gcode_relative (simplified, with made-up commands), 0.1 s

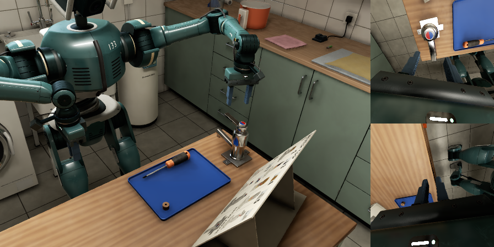R 319 -191 163, 1 0 -100, -100 0 -1, 18. L 459 363 237, 1 -2 -100, -41 -91 1, 56. Base. Camera 1101 -419 821, -63 53 -57, 62 78 5

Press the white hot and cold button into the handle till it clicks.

T2 G91 G1 X-16.5 Y-0.2 Z6.5 A0.6 B-0.2 C0.0 S60.1
